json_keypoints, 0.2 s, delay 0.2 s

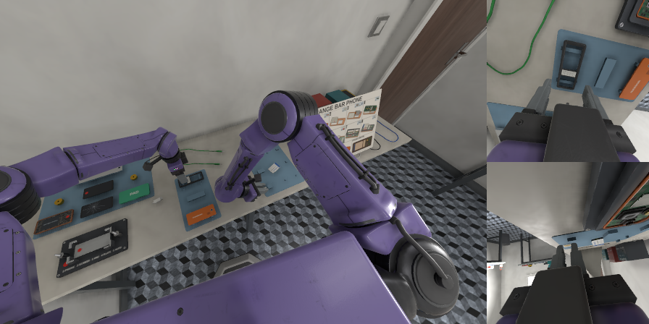R 398 -198 890, 10 -76 -64, 99 13 0, 15. L 551 125 927, 0 0 -100, -99 -13 0, 62. Base. Head -17 54. Camera 120 -21 1532, 56 -17 -81, -29 -96 0
{"right": {"points": [385.9, -106.1, 966.3, 380.6, -199.9, 889.6, 415.0, -195.5, 889.6]}, "left": {"points": [550.7, 124.2, 1047.0, 509.9, 119.2, 926.9, 591.7, 130.1, 927.0]}, "base": [0.0, 0.0, 0.000], "head": [-0.299, 0.950]}

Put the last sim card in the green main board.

{"right": {"points": [391.8, -136.9, 984.3, 384.2, -210.5, 888.3, 416.9, -214.1, 894.4]}, "left": {"points": [550.8, 124.2, 1046.9, 510.0, 119.2, 926.8, 591.7, 130.2, 926.9]}, "base": [0.2, 0.0, 0.000]}
